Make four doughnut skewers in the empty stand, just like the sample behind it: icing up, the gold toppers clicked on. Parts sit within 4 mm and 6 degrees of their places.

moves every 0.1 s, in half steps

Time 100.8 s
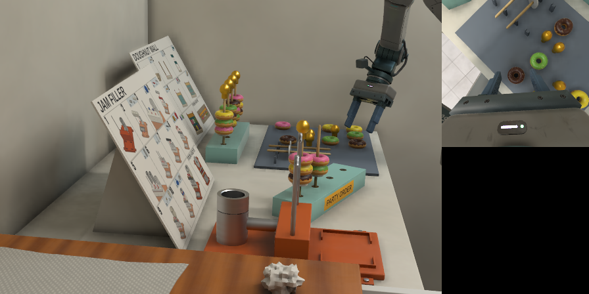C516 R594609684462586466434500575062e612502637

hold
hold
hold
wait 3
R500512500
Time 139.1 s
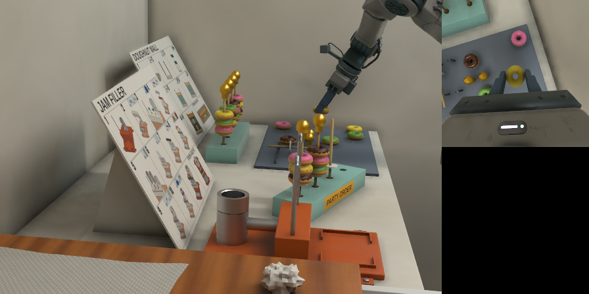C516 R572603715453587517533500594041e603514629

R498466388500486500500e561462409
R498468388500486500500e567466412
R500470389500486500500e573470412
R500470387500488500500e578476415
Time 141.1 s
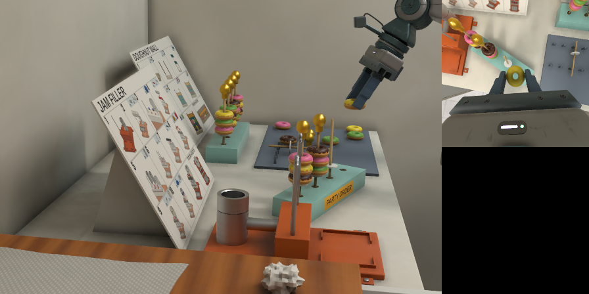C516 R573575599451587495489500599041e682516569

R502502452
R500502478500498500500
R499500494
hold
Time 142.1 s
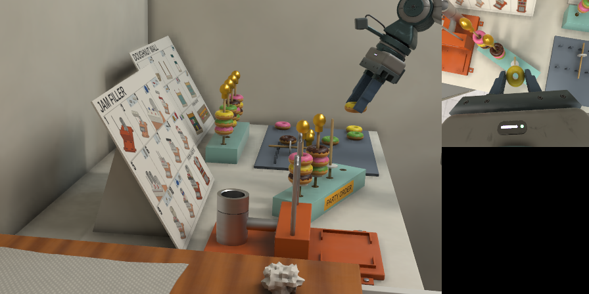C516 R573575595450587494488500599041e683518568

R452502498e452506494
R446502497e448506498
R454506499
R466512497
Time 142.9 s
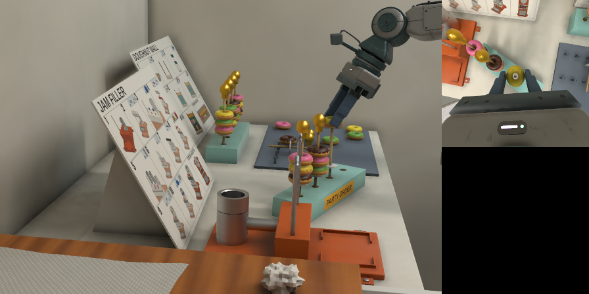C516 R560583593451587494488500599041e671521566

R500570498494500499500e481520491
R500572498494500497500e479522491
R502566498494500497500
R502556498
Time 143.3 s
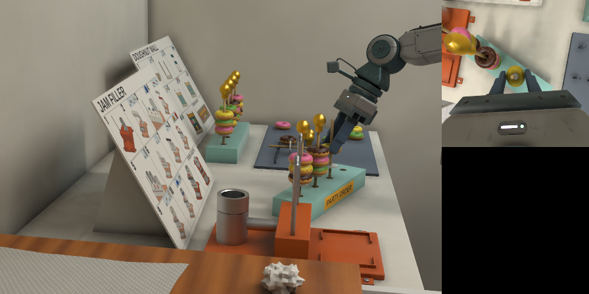C516 R561600593452587489488505599041e666526564

R500540498
R500526498
R500514500
R502506500498500500515
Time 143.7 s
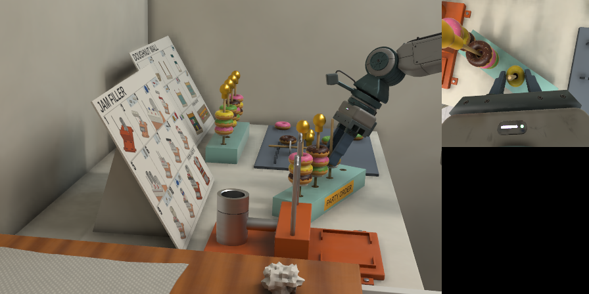C516 R561605593452587489488506599046e665528563

hold
hold
hold
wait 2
R510486502504500501500
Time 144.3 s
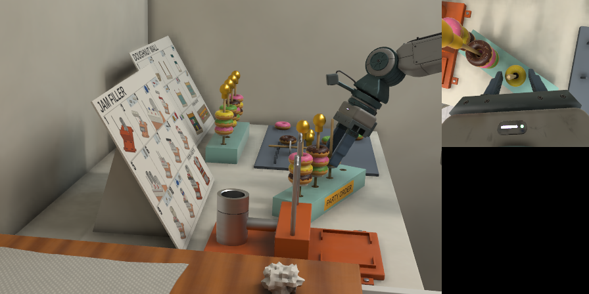C516 R561604593452587489488506599056e665528564

R521470507506500501500e533494497
R537452524508500503500
R544442544508500503500
R537446573506498503500e521458520
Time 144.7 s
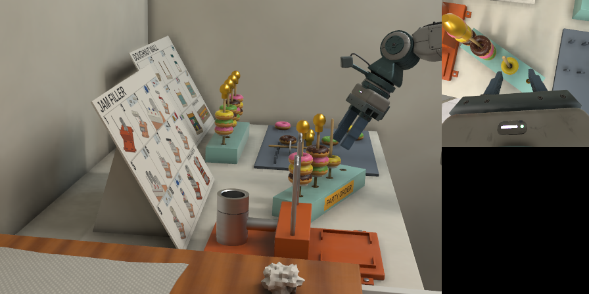C516 R568594599450587493487501599056e673523565

R525458597502498500506e488456526
R515468610e465456531
R514470612e458454536
R512474613e447454540
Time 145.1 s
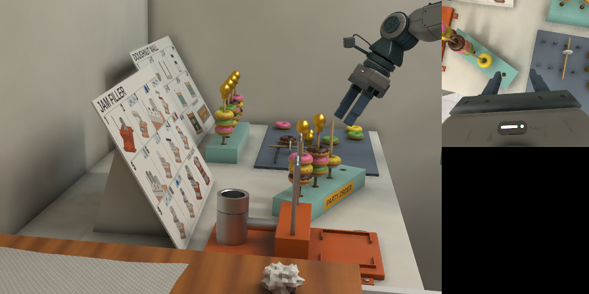C516 R572587621450586493487500599062e668514571

R506480614e438456547
R496488615502498500500e425460553
R488496614e414466559
R478506612e402474565
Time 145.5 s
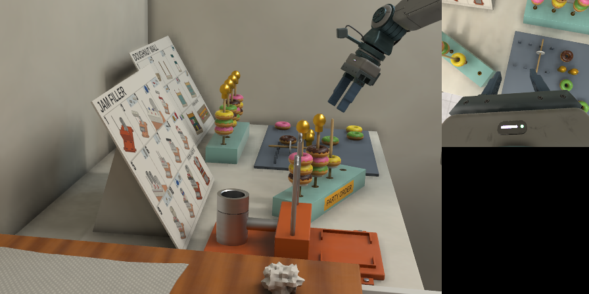C516 R571585645450586493485500599062e653505582

R470514611500500498500e397484573
R462522607e393496574
R455530602e395510574
R450536595e397522575
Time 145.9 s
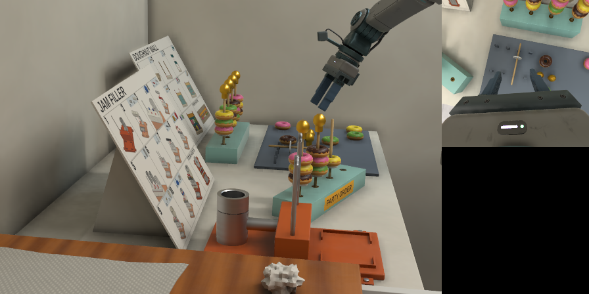C516 R562590667451587492485500599062e631504597

R447540593500498500500e401532575
R445542592e407540576
R447548589e415546573
R458554574e427548563
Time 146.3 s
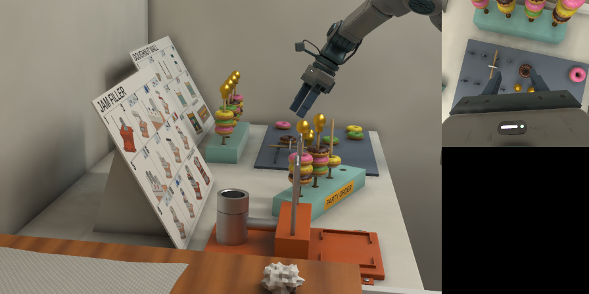C516 R551600685451587492484501599062e611512614

R469558556e441548549
R483552532
R492540511
R500520502
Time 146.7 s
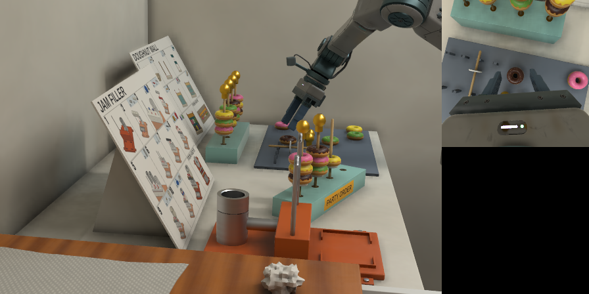C516 R547610691451587492484500599062e602520621

R500508500
hold
hold
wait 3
R500510498
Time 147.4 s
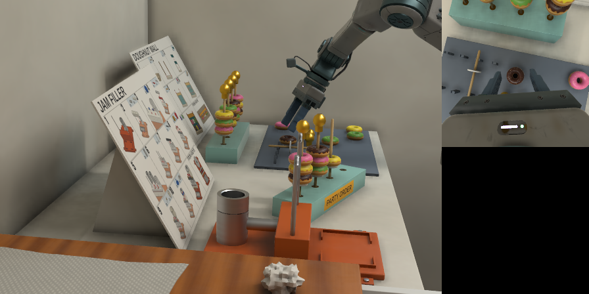C516 R547610691451587492484500599062e601520621

R500522498
R500534498
R500536498e488524498
R500530498e488524496
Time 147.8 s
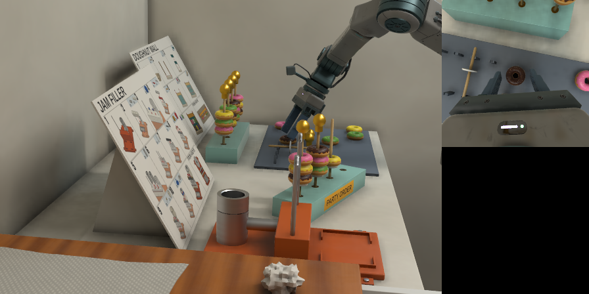C516 R547616691451587492484500599062e599524621

R500522498
R500514500
R500508500
hold
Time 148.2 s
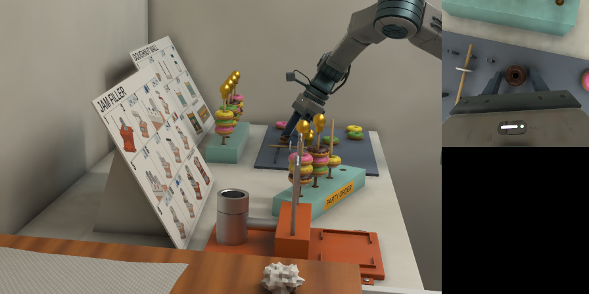C516 R547619690451587492484500599062e598526621

hold
R500498500500498500477
hold
hold
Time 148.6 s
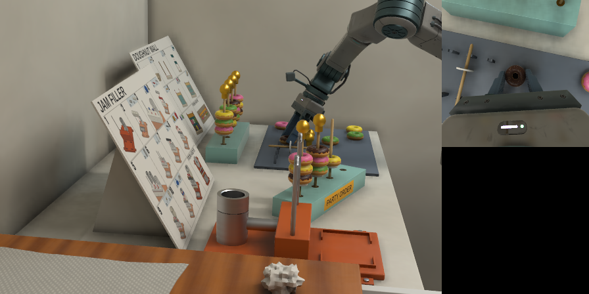C516 R547619690451587492483500599043e598526622

hold
hold
hold
R500484500
R501464496
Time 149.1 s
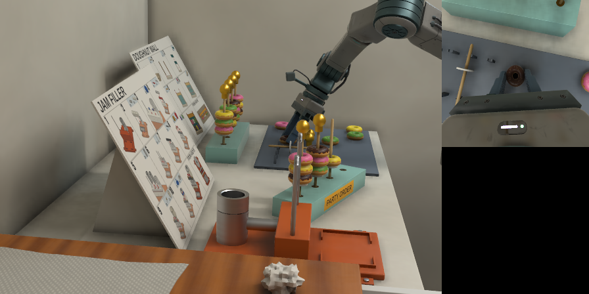C516 R547618690451587492484500599040e599525622

R505438479
R511424457500502500500e550448453
R517426430e565448434
R525440411e575452423
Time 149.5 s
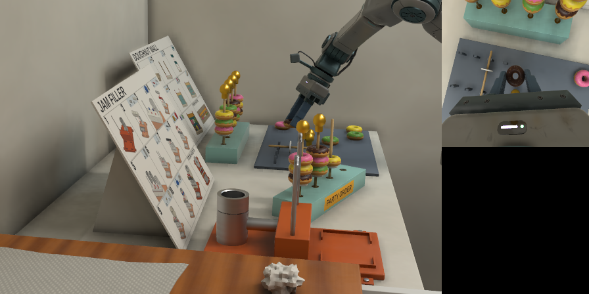C516 R549606684451587492484500599040e608516613

R526450399e583456422
R527454397500502500500e589462423
R527456395e595468426
R527458395e600472433
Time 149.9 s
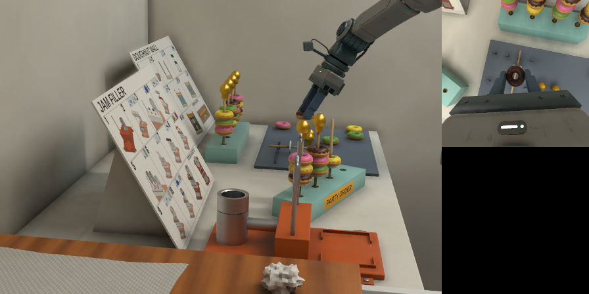C516 R555596664450587493485500599040e627507597

R527458397e601480437
R527458397500502500500e603488442
R527456395e604496444
R525456395e602504448
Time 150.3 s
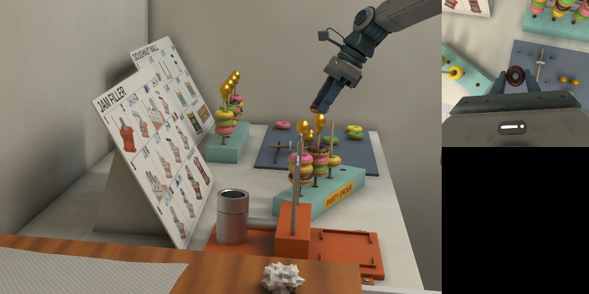C516 R561585639450587494486500599040e649504585

R525458395e599512453
R527462395e596518457
R527468393e592526458
R528474391498502500500e585532461
